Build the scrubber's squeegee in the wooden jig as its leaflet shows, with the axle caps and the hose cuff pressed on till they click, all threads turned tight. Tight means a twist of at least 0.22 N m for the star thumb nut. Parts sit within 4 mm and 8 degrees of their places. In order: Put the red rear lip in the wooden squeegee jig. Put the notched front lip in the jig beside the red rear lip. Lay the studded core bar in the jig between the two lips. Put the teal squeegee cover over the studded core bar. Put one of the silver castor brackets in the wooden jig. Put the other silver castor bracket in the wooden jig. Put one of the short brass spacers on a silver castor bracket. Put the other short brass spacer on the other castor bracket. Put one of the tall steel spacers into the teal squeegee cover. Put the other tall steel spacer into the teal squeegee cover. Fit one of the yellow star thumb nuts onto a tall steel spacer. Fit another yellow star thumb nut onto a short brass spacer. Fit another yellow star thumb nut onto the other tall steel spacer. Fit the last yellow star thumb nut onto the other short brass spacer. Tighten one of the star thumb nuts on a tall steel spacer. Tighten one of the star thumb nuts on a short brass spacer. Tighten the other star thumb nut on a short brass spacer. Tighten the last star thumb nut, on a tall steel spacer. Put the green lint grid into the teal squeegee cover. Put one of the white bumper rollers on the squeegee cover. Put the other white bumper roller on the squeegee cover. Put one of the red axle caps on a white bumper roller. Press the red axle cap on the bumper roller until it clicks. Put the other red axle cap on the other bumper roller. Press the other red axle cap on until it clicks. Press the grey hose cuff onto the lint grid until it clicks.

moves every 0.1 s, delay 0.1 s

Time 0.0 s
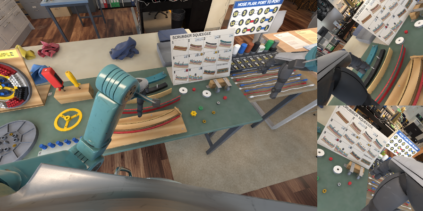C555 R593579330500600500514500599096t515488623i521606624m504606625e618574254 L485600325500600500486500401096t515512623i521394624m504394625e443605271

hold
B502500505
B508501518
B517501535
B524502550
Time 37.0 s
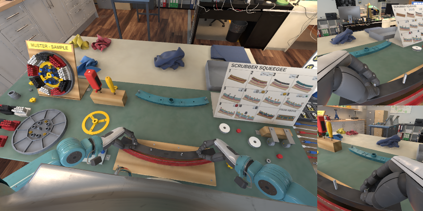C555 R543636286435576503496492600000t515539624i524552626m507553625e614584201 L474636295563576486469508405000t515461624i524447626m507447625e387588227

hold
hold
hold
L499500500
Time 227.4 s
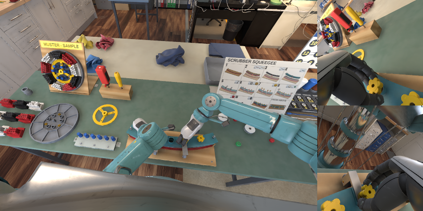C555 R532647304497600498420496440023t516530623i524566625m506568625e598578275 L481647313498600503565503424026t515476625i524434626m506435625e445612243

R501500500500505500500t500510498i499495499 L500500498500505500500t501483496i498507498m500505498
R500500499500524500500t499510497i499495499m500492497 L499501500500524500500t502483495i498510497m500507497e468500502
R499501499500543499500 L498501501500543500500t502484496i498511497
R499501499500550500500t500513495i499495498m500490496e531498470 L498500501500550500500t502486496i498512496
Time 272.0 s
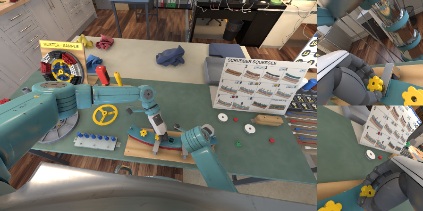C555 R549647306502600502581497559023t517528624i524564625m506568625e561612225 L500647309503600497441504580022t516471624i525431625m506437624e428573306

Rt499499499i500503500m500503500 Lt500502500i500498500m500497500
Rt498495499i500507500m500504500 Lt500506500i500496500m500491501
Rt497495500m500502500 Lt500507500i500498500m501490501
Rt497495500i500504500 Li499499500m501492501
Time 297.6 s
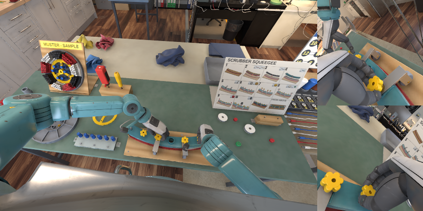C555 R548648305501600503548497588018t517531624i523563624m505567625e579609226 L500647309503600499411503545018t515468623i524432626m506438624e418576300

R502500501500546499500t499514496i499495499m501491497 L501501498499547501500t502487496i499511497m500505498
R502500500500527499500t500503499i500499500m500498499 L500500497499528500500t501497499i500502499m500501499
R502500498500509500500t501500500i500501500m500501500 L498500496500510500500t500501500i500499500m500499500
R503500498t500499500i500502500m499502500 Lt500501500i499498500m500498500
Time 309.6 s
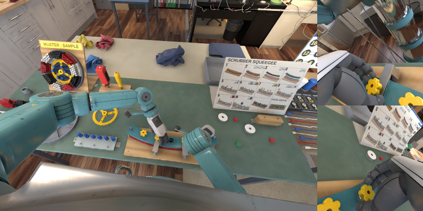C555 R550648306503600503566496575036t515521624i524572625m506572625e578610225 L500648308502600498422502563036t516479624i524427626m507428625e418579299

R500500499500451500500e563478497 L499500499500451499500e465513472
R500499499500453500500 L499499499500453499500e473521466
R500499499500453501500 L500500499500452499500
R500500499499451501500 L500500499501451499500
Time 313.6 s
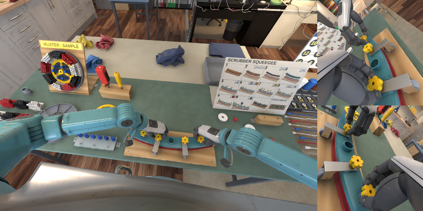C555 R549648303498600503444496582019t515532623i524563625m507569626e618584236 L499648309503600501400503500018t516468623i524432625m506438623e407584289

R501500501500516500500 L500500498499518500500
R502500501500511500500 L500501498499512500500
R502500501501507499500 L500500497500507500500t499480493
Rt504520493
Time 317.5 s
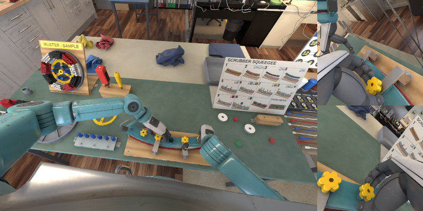C555 R549648305502600504536496593039t514520624i524575625m506574625e591605227 L499648308504600499406504535039t515479624i523426626m507425625e413581295

R500488500 L500488500e497492505
R500486500i500499500 L500486500
R500488500 L500487501
R500492501 L500492500
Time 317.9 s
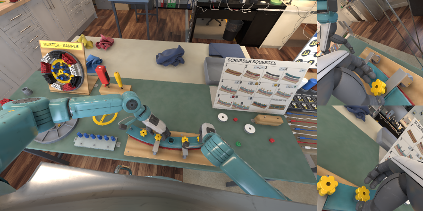C555 R549643305502600504535496593038t515520625i524573626m506573625e591605228 L499643308504600499406504535038t515480624i523427625m507427625e411578296

hold
hold
hold
R510494500t500502500i500498500
R523489500t501511498i499494499m500496499
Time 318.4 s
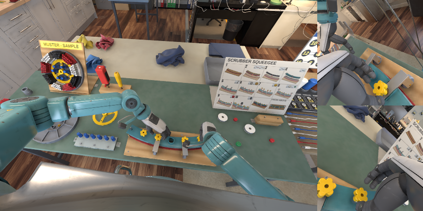C555 R549642305502600503535496593038t515520625i524573626m506573625e592605228 L499642308504600499406504535038t515480624i523427625m507427625e411578296

R537489500t500503500i500498500m500498500
R546493501500501500500t501508498i500495499m500496499
R550497501t500497500i500501500m500500501e538474488
R550498501
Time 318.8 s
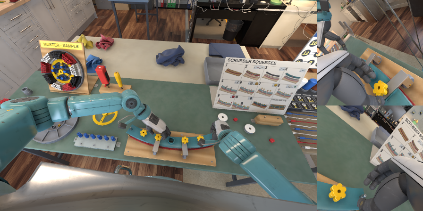C555 R566638305502600504536496593026t516528623i524568625m506570624e606596224 L499642308504600499406504535038t515480624i523427625m507427625e411578296

R550500501t499495501
R550503501
R550508500
R548513500500501500500
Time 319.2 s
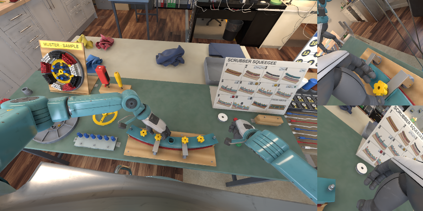C555 R587638306502600503536496593032t515523624i524570625m506571626e619584218 L499642308504600499406504535038t515480624i523427625m507427625e411578296

R542522501
R534530501
R521532500
R509528500
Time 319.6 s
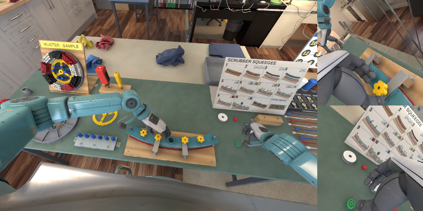C555 R604649306501600503537497593033t515523624i524570625m506571626e620581216 L499642308504600499406504535038t515480624i523427625m507427625e411578296

R503517500
hold
hold
hold
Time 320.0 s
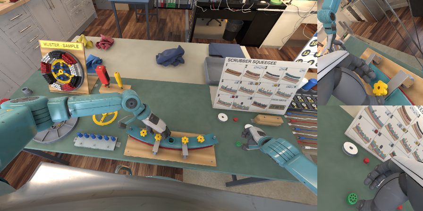C555 R605655306502600503537496593033t515523624i524570625m506571626e619583216 L499642308504600499406504535038t515480624i523427625m507427625e411578296

hold
R497511500e497504502
R496522500
R497527500
R499525500
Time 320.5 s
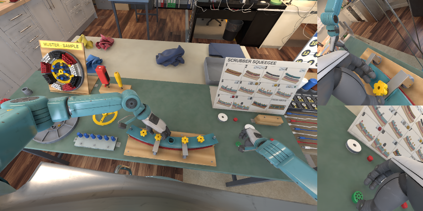C555 R604662306502600503537496593033t515523624i524570625m506571626e616587217 L499642308504600499406504535038t515480624i523427625m507427625e411578296

R500515500
hold
hold
Rt500503500i500498500m500497500
Rt500505500i500493500m500494500
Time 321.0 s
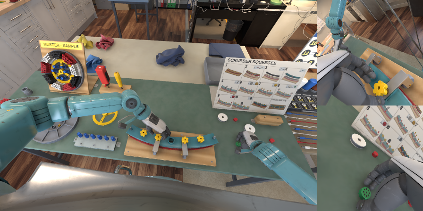C555 R604666306502600503537496593033t515523624i524570625m506571626e614589217 L499642308504600499406504535038t515480624i523427625m507427625e411578296

Rt500505500i500496500
Rt500505500i500496500m500494500
Rt500504500i500496500m500495500
Rt500504500i500496500
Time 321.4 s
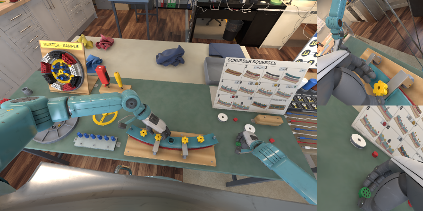C555 R604666306502600503537496593021t515529624i524564625m506564626e614589217 L499642308504600499406504535038t515480624i523427625m507427625e411578296

Rt501508498i500497499m500496498
Rt503526490i498490496m499488494
Rt505539481i497482493m499481490
Rt504536482i497483493
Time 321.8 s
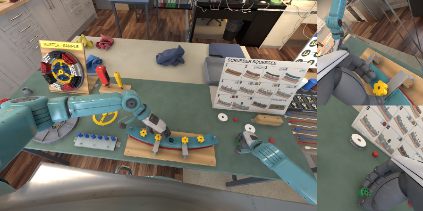C555 R604666306502600503537496593015t516532624i523562625m506562625e614589217 L499642308504600499406504535038t515480624i523427625m507427625e411578296

Rt504535483i497481493m499480490
Rt503534484i497482493
Rt503531486i498483494m501482491
Rt501526489i498486495m505484493
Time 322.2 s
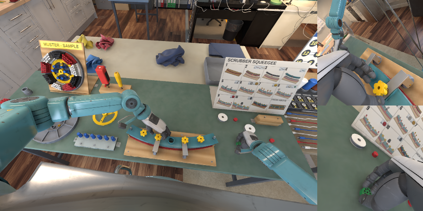C555 R604666306502600503537496593012t517534623i523561625m500561625e614589217 L499642308504600499406504535038t515480624i523427625m507427625e411578296

Rt500520492i498489496m504488494
Rt498513496i498493498m501490496
Rt497510497i498495499m501492497
R501501499t497508498i498496499
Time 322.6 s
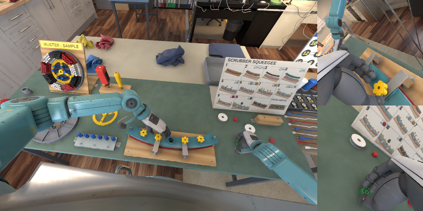C555 R604666306502600503537496593015t516532624i525561625m505563626e614589217 L499642308504600499406504535038t515480624i523427625m507427625e411578296

Rt499509497m501493497
hold
R500500500t501511497
R499492500t501516495i499494498m499491496 L494497501500497500500
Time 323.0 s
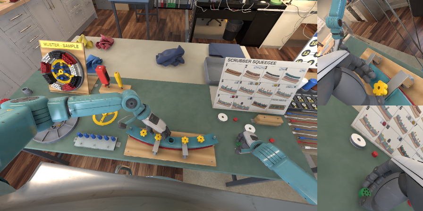C555 R604666306502600503537496593016t514531624i524561625m507563626e614589217 L499642308504600499406504535038t515480624i523427625m507427625e411578296

R498476500t502520493i498492497m499489495 L484491502500492501500
R494461500t502521493m499488495 L475489503500485501500
R486453500t502522492i498491497 L470492504500477500500
R478455500500497500500t503526490i498489496m500485493 L467496504500470500500
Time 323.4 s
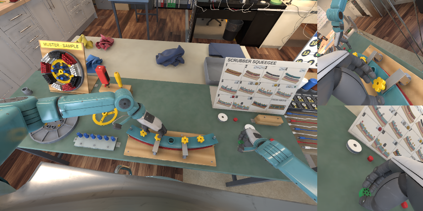C555 R602654306502600504537496593015t514531624i523561625m506562625e619583216 L492639309503600499402503519038t515480624i523427625m507427625e400575292

R472465500500492500500t503528489i498487496 L465498504500466501500
R467474500500487500500 L462498505500465501500
R462482500499484500500t503527489i498488496e504496510 L458499506500464501500
R457488500499481500500t503525491i498490496m499486494e500502512 L454500506500464500500
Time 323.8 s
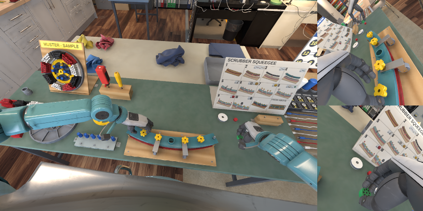C555 R590640306501600504524496597015t514532624i524561625m507562625e621581218 L476637312502600501405502470038t515480624i523427625m507427625e385571278

R452493500500480500500t502521492i498491497m499488495e494510513 L453500506500464500500
R447497500500481501500t502519493i498492497m499489495e488516514 L455500506499464501500
R444498500500481501500t502517494i499493497 L459500506499464501500
R444500500500481501500i499493498 L464501506500465501500
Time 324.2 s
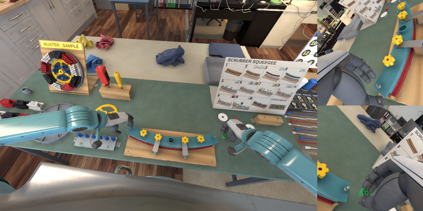C555 R569637306500600504496496600015t514532624i524561625m506562626e616587225 L456637314501600500433501426038t515480624i523427625m507427625e376567265

R444500500500481500500t502518494i499492497 L467501505500467501500
R445500500500481500500t502522492i498491497m499487494 L469501504500476500500
R446501500500481500500t502523491i498490496 L470502504500488500500
R448501499500481501500t503524491m500486494 L477502503
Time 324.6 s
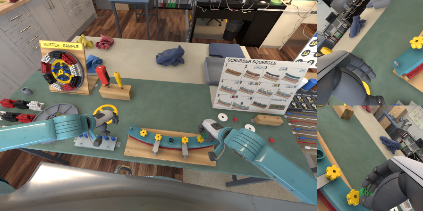C555 R545637305500600504468496595015t515532624i524561625m506562625e606595234 L442638316500600500468500405038t515480624i523427625m507427625e373563260

R453502499499481501500t503525490i498489496 L489501502
R459503500499482500500t503526490i497488496m500485493
R464505500500484500500
R468509500500489501500t503525490
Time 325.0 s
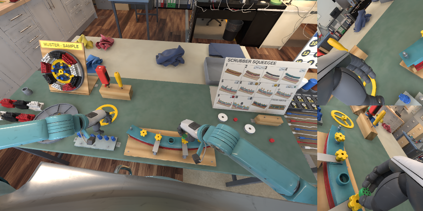C555 R525639305499600503444497583015t515532624i524561625m507562625e598599243 L438638317500600500469500405038t515480624i523427625m507427625e372561260

R473514500500495501500t503524491i498489497m499486494
R481513500t503523492i498490497
R491507499t502522492m499487494
Rt502521493i498491497
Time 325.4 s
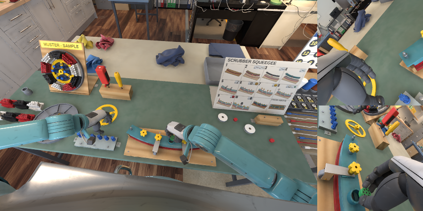C555 R515643305498600503438497578015t515532624i524561625m507562626e592602245 L438638317500600500469500405038t515480624i523427625m507427625e372561260

Rt502519494m499489495
Rt502518494i499492497
R501503500500500501500t502517494
R501507498500500503500i499493497
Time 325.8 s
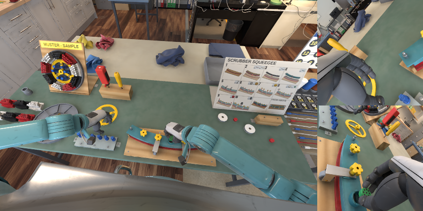C555 R515644305498600503438496578015t515531624i524561625m506562625e592602244 L438638317500600500469500405038t515480624i523427625m507427625e372561260

R502509498499500504500t502519493i498492497
R501509499t502523491i498490496m500487494
R500508500t502527489i498487496m500485493
Rt502528488i498486495m500484492
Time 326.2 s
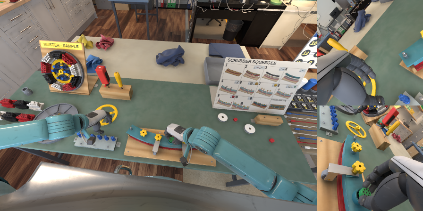C555 R515647304494600502438495578015t516532624i524562625m506562625e593602242 L438638317500600500469500405038t515480624i523427625m507427625e372561260

Rt503529488
Rt502527489i497487495m499484493
Rt502525490i497489496m498486493
Rt502523491i497490496m498487494
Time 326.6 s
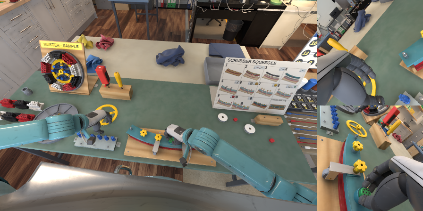C555 R515648304494600502438495578015t515532624i524561625m507562625e593602242 L438638317500600500469500405038t515480624i523427625m507427625e372561260

Rt502521493i498491497
Rt502520493m500488495
Rt501510497i499495499m501494498
Rt500501500i500499500m501500500
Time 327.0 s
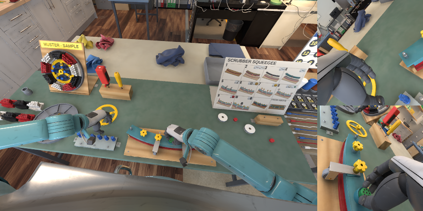C555 R515648304494600502438495578015t515532624i524562625m505562625e593602242 L438638317500600500469500405038t515480624i523427625m507427625e372561260

Rt500499500i500501500m500501500
Rt500499500i500501500m499501500
Rt500499500i500502500m499502500
Rt500498500i500503500m500503500
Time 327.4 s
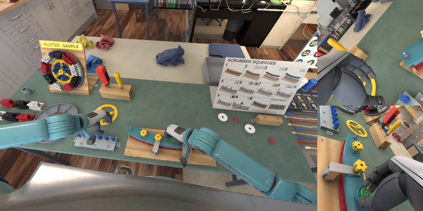C555 R515648304494600502438495578020t515529624i524563625m505564626e593602242 L438638317500600500469500405038t515480624i523427625m507427625e372561260

Rt500496499i500504499m500504499
Rt500497500i500502500
Ri500502500m501502500
hold
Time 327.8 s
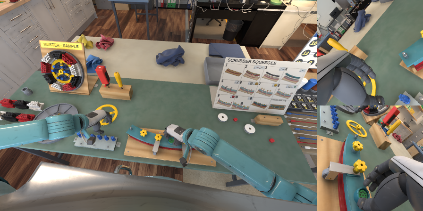C555 R515648304494600502438495578027t515526624i524567625m506568625e593602242 L438638317500600500469500405038t515480624i523427625m507427625e372561260

Rm501500500
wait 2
R503487501
R508475504500501500500t500497500i500504500m500503500
R520479511500507500500t500491500i500509500m500509500e513492504
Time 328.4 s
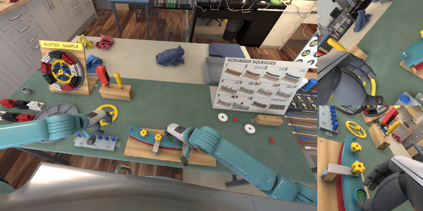C555 R517643305494600502439494579029t515525624i524569625m506569625e594601243 L438638317500600500469500405038t515480624i523427625m507427625e372561260

R531492516500515500500t500486500i500514500m500514500
R538499520500525499500t500483500i500516500m500516500
R539502520499534499500t500487500i500513500m500513500
R542504522499537499500t500492500
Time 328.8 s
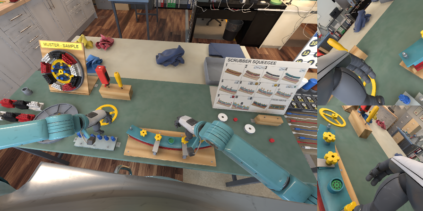C555 R532641313495600503469495595064t515508624i524586625m506586625e596601240 L438638317500600500469500405038t515480624i523427625m507427625e372561260

R546506524499537499500m500503500
R548506525499536499500
R548506525499535499500e489504506
R548507525499534498500
